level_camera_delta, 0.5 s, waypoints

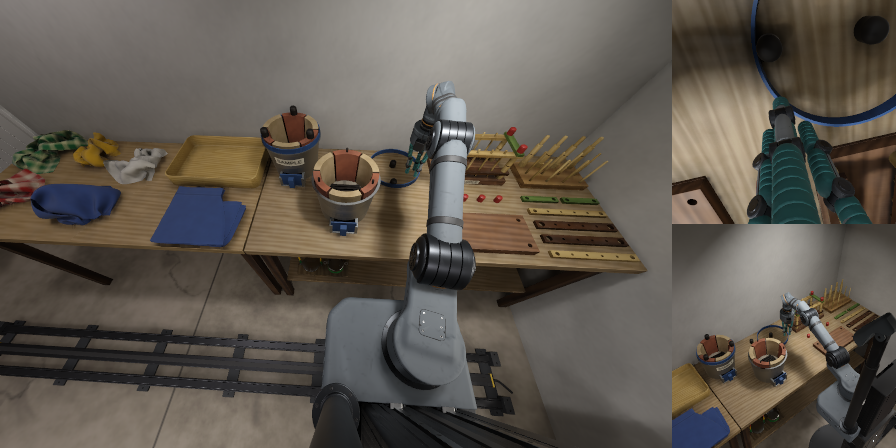R 318 660 688, 0 100 0, -45 1 89, 27. Base. Camera 750, 0 84 54, 100 0 0

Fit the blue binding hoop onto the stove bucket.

R500519500 B500500500
